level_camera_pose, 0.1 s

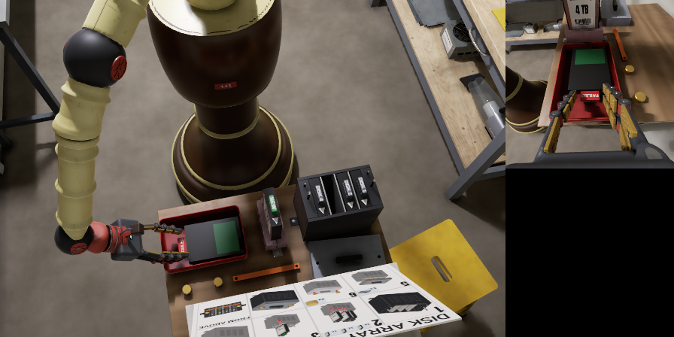R -220 1215 357, 70 70 14, 19 1 -98, 58. Base. Camera 1260, -1 90 43, 100 2 0
R445804339570570514519501402058 B500500500

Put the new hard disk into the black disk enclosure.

R445800339
